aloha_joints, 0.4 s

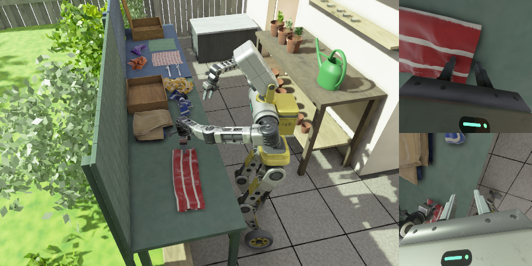R joints 59 87 -49 133 85 -88 95, 350 -330 1030, 26 0 -97, -74 -64 -20, 40. L joints 75 -12 -102 41 84 -78 59, 499 -52 824, 0 11 -99, 6 -99 -11, 44. Torso joints 439. Base. Camera 336 1245 2112, 4 -75 -66, -100 -2 -3
[1.313, -0.214, -1.785, 0.713, 1.463, -1.368, 1.031, 0.40, 1.031, 1.522, -0.861, 2.320, 1.479, -1.528, 1.657, 0.36, 0.439, 0.000, 0.000, 0.000]

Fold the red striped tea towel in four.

[1.297, -0.228, -1.795, 0.683, 1.462, -1.353, 1.023, 0.40, 1.026, 1.525, -0.866, 2.322, 1.473, -1.520, 1.658, 0.36, 0.441, 0.000, 0.000, 0.000]
